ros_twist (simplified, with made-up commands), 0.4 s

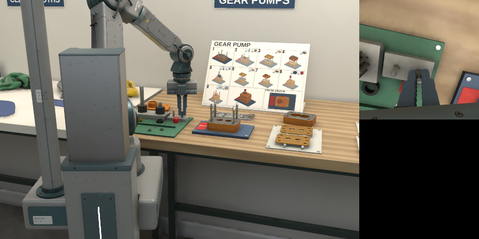R 439 -191 35, 0 0 -100, 0 -100 0, 6. Camera -1068 -212 492, 95 2 -31, 2 -100 -1

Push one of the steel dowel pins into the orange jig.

twist: {linear: {x: -0.003, y: -0.003, z: 0.045}, angular: {x: 0.00, y: 0.00, z: 0.00}}
gripper: {position: 0.000}
